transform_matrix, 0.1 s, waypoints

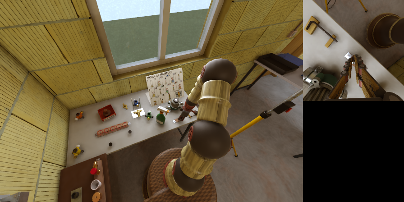R 411 -283 32, 7 5 -100, -69 72 -1, 8. Base. Camera 45 159 942, 57 -23 -79, -38 -93 0
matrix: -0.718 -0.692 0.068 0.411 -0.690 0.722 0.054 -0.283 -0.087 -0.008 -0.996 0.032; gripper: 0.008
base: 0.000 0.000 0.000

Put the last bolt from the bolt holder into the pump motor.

matrix: -0.718 -0.692 0.070 0.411 -0.690 0.722 0.051 -0.283 -0.086 -0.012 -0.996 0.047; gripper: 0.000
base: 0.000 0.001 0.000
